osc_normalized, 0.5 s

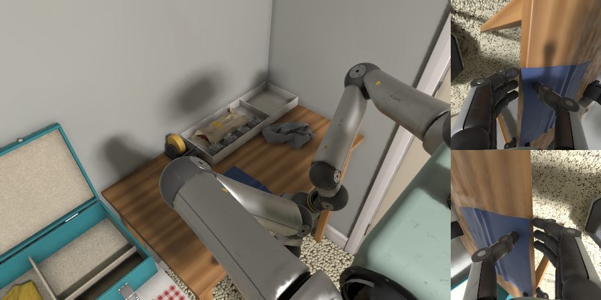R 420 -154 6, 55 1 -84, -84 -1 -55, 23, tips 0 -20 144, 23 20 146, 0 21 146, -23 20 146. L 416 60 6, 55 2 -84, 84 1 55, 23, tips 0 20 144, 23 -20 146, 0 -21 146, -23 -20 146. Base. Camera 96 406 886, 53 -49 -69, -70 -72 -3

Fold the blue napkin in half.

[0.004, 0.002, -0.012, -0.010, 0.147, 0.001, 0.72, 0.000, 0.029, -0.016, 0.000, -0.012, -0.004, 0.000, -0.019, -0.009, 0.000, -0.012, -0.004, 0.005, 0.001, -0.012, -0.007, 0.151, 0.002, 0.72, 0.000, -0.038, -0.014, 0.000, 0.008, 0.002, 0.000, 0.011, 0.000, 0.000, 0.009, -0.003, 0.000, 0.000, 0.000]
